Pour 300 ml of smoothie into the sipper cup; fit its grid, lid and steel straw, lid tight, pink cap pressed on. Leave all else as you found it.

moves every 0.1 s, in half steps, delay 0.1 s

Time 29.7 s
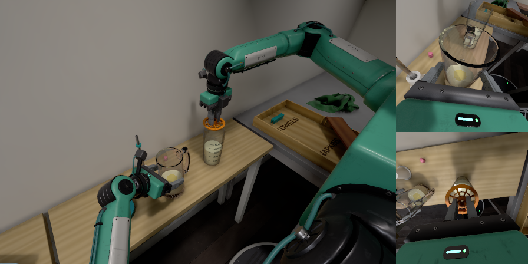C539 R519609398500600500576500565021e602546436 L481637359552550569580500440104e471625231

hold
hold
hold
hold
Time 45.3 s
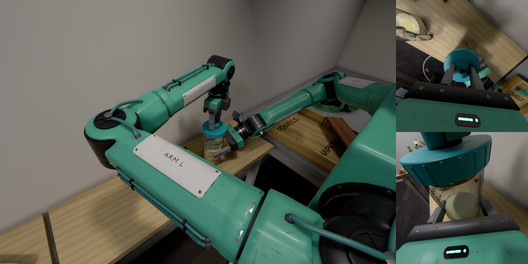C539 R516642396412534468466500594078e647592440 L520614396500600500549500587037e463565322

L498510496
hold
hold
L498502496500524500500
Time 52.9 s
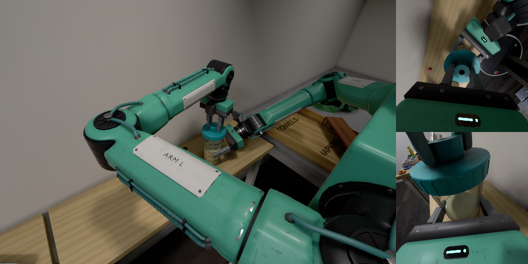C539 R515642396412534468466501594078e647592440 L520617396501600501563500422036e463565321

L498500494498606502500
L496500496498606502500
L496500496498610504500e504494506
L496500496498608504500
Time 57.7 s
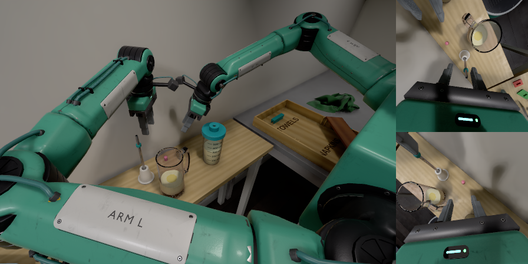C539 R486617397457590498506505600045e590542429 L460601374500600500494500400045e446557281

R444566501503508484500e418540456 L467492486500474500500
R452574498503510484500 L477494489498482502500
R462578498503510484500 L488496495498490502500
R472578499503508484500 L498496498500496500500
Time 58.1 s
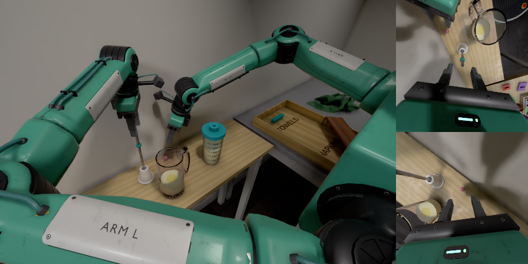C539 R473632396470595501513503599045e573551420 L453600371500600500511500401045e445557279

R480568499501508486500
R488550497501506490500
R496526498 L504498500
R500508500
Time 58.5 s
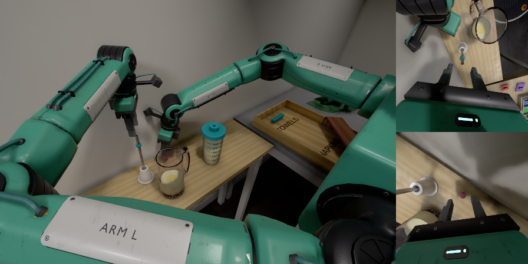C539 R469646396479598503518500598045e565560414 L453600371500600500512500401045e445557279

R502500500500500500500
hold
hold
hold
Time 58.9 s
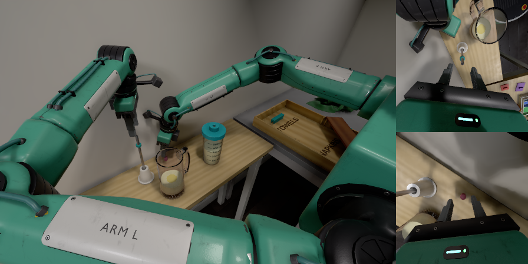C539 R469646396480598504518500598045e565560413 L453600371500600500511500401045e445557279

R504496500
R506496504 L506498502
L506498504
hold
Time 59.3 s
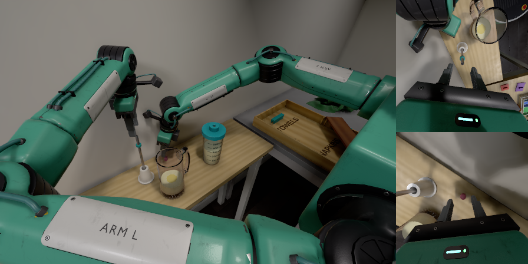C539 R469646397479598504518500598045e566560414 L453600372500600500511500401045e445557279

L504496500
hold
hold
hold
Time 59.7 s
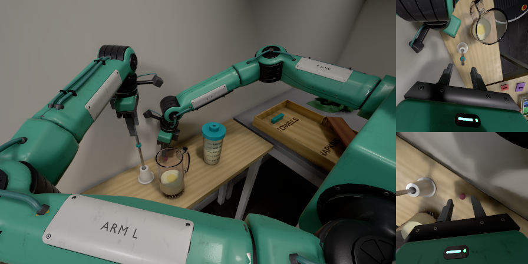C539 R469646397479598504518500598045e566560414 L453600372500600500511500401045e445557279

hold
hold
R500512500500500500487 L504510498500500500481
R498526500 L506522498
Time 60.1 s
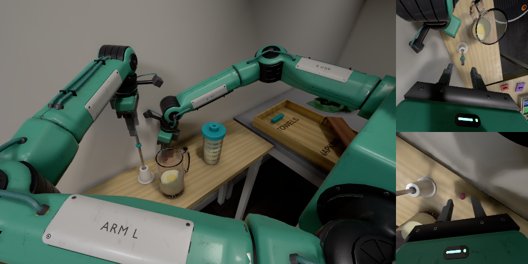C539 R469647397479598504518500598045e565561413 L453600372500600500511500401045e445557279

R498538500 L504532498e500508500
R500542500 L504534498e500508502
R502536500 L504534500
R502524500 L504534500
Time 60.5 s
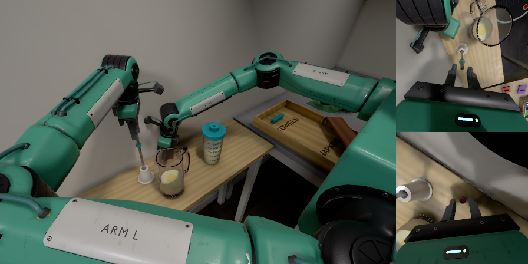C539 R468655397480598504518500598032e564567412 L454608371500600500511500401026e445560278

R502514500 L502528498
R502504500500500500477 L502520500
L504510500
R504498498 L504502500500500502474
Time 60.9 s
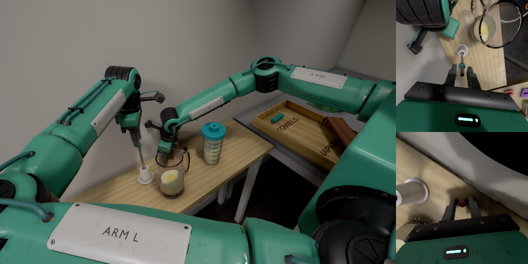C539 R468658397480598504518500598023e563568411 L454613371500600500511500401026e445562278

L502498500
L502498500
hold
R502500500
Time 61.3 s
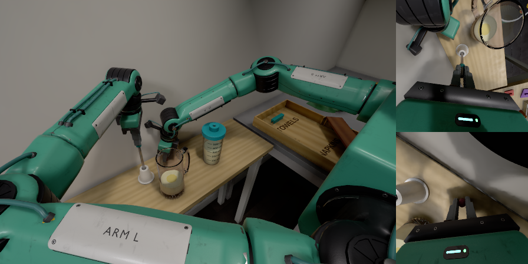C539 R468658397480598504518500598017e563568411 L454614371500600500511500401008e445562278

hold
hold
R504482500 L502482500
R504464502e502476502 L502462500
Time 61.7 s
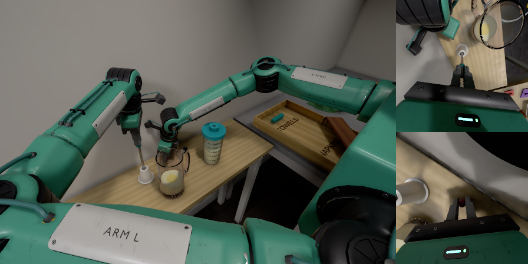C539 R468658397480598503518500598017e564568412 L454614371500600500511500401008e445562278

R510438505 L504434500
R520422507 L506416500
R535412512 L510404499
R547410520 L520404505
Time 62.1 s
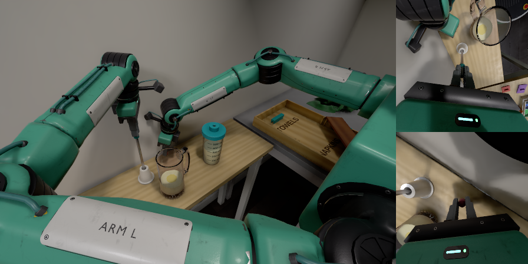C539 R470647398479598504518500598017e566560414 L454602371500600500512500401008e445556279

R559414525 L549422517
R570422528 L578444528
R576430528 L594456535e519472557
R579436526e570450534 L596458535e523470559
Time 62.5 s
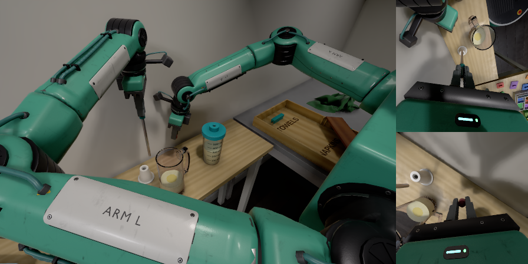C539 R482628402479598504518500598017e579546424 L463585375500600500511500401008e447550285

R585444522 L596460533e525472563
R589448517 L596460533e529460559
R595456517 L596460535e535448556
R597460517 L596458535e539454558
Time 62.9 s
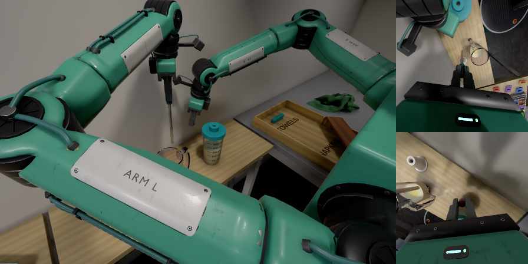C539 R502615408479598504518500598017e601533433 L486575383499600500512500401008e454538300

R599462515 L594460533e539470560
R599462515 L594460533e543472562
R599462515 L592460531e547470562
R599462515 L588462530e549474558
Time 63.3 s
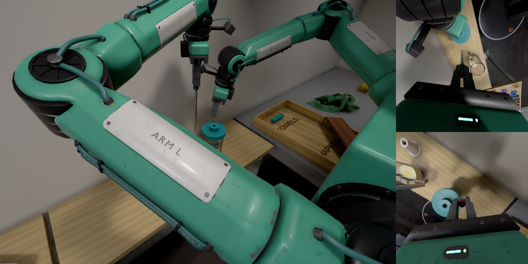C539 R524606411479598504518500598017e623528437 L507567391499600500512500401008e464530313

R599462515 L573472524e543482548
R599462515 L553486517e530492535
R595462513 L526502509e513502517
R593462511 L510512501
